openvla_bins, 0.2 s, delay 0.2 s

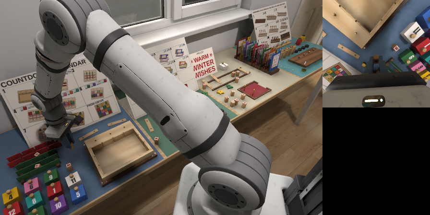R -359 140 780, 2 76 65, -15 65 -75, 15. Base. Camera 1416, -3 -76 -65

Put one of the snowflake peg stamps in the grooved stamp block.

169 114 138 128 116 118 16 128 128 128
